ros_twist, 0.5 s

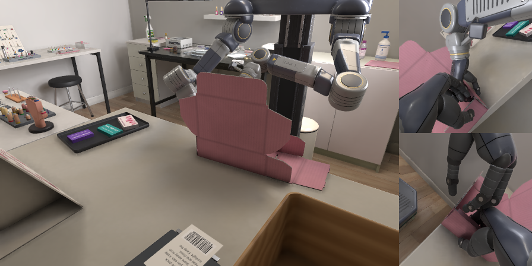R 498 -130 798, -1 0 -100, -5 100 0, 7, tips 15 36 124, 21 58 125, 4 57 124, -13 60 121, -27 60 109. L 434 -109 866, 25 -9 -96, -91 33 -26, 26, tips 15 -26 124, 21 -68 126, 4 -68 125, -12 -68 122, -27 -70 109. Base. Camera 1248 236 1242, -78 -43 -45, -47 88 -2

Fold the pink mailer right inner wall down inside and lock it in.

right_twist: {linear: {x: 0.014, y: -0.001, z: 0.110}, angular: {x: -0.01, y: -0.01, z: -0.15}}
right_gripper: {position: 0.023}
right_thumb: {thumb_x: 0.000, thumb_y: -0.020, thumb_z: 0.001}
right_index: {index_x: 0.000, index_y: 0.018, index_z: 0.001}
right_middle: {middle_x: 0.000, middle_y: 0.019, middle_z: 0.002}
right_ring: {ring_x: 0.000, ring_y: 0.013, ring_z: 0.000}
right_little: {little_x: 0.000, little_y: 0.018, little_z: 0.000}
left_twist: {linear: {x: -0.058, y: 0.176, z: 0.017}, angular: {x: 0.10, y: 0.26, z: -0.20}}
left_gripper: {position: 0.027}
left_thumb: {thumb_x: 0.000, thumb_y: 0.000, thumb_z: 0.000}
left_index: {index_x: 0.000, index_y: 0.000, index_z: 0.000}
left_middle: {middle_x: 0.000, middle_y: 0.000, middle_z: 0.000}
left_ring: {ring_x: 0.000, ring_y: 0.000, ring_z: 0.000}
left_little: {little_x: 0.000, little_y: 0.000, little_z: 0.000}
cmd_vel: {linear: {x: 0.000, y: 0.000}, angular: {z: 0.000}}
